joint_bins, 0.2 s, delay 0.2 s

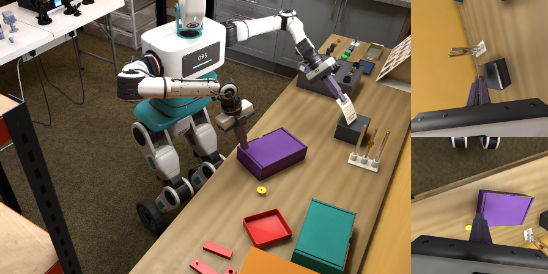R joints 119 38 -111 104 107 -65 73, 497 -113 125, 21 22 -95, 17 95 26, 0. L joints 101 73 -96 116 -129 58 -33, 598 357 166, 81 5 -59, -59 -2 -81, 0. Torso joints 280. Base. Camera 1157 -957 1064, -54 53 -65, 68 73 2

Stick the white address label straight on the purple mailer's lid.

128 128 128 128 128 128 128 1 127 128 130 126 153 114 93 0 128 128 128 128
